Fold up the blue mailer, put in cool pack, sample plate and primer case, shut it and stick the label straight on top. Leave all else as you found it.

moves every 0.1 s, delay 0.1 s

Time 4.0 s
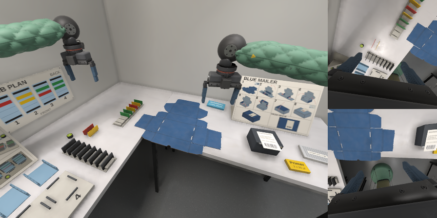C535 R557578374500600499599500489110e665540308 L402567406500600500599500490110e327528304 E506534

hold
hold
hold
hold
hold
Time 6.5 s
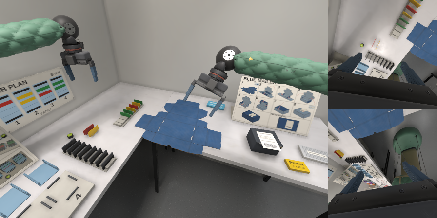C535 R530578365446578468578531445110e664545311 L403566406500600500599500490110e327528305 E506534

R472481499478518516500e497511505
R473479503476520517500e496511505
R476478507474520516500e496511505
R478476513471521516500e498511504
R481475519469522515500e498512504
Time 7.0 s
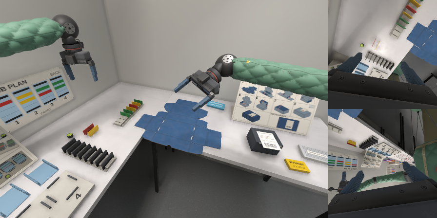C535 R516568368417544465545515412110e664548311 L403566406500600500599500489110e327528305 E506534

R484475525467523515500e496511505
R488478531465523515500e496514505
R492480538464523514500e496513505 Le504501507
R497484544462523513500e496512505
R502490549459524513500e496513505 Le504501507
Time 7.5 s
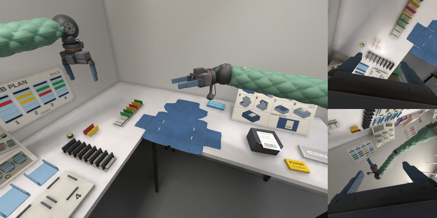C535 R510558383401508485512468406110e664551312 L403566406500600500599500489110e327528305 E506534

R507496554457524513500e496514506
R512503559454525513500e496512506
R517512563451526513500e494512507
R522520565448527514500e494511507
R525528562447527515500e493509508
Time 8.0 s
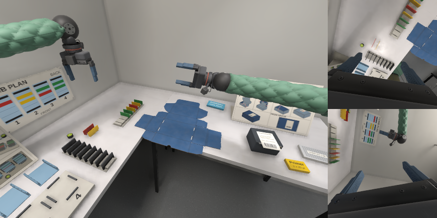C535 R516560414405492531494409460110e663556313 L403566406500600500599500490110e326529305 E506534

R528537556447527515500e493509508
R530544547448526515500e492508508 Le504500506
R532549538449526515500e493506508
R532552528450526515500e492505508 Le504498506
R531555518451526514500e491505509
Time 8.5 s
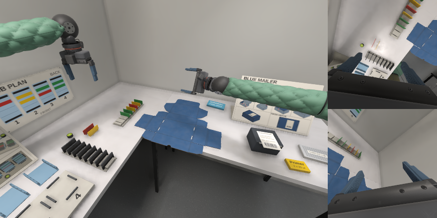C535 R530580439429519568523415547110e661558315 L403565406500600500599500489110e327527305 E506534

R529553509453527513500e491502509 Le504495506
R527553501456527512500e491501510
R524547495458526511500
R522536491461526509500
R521531486465526507500
